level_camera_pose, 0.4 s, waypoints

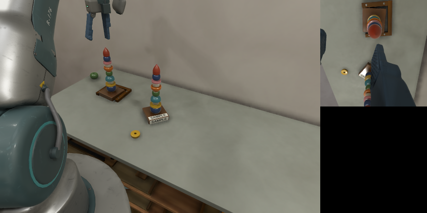R -236 249 850, 0 100 0, 74 -1 67, 70. Base. Camera 1352, 2 60 80, 100 -4 0
R441562462500600500574499567070 B500500500

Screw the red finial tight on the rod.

R441558459500600500574500567070 B500499500
